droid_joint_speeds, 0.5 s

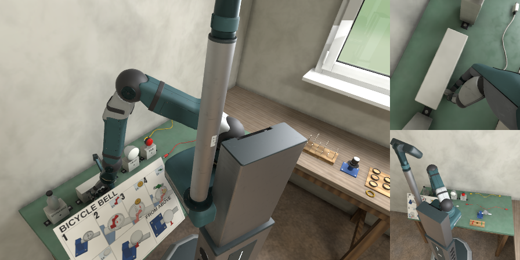R joints -57 59 111 -7 143, 332 437 35, 8 78 -62, 17 -62 -77, 0, tips 15 36 124, 16 56 124, 7 45 63. Torso joints 743. Camera -432 452 953, 66 -43 -61, -49 -87 9

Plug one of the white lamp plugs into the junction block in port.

[-0.02, -0.01, 0.07, -0.06, 0.02, 1.00, -0.009, 0.000, -0.002, 0.000, 0.000, 0.000, 0.000, 0.000, 0.000, 0.000]
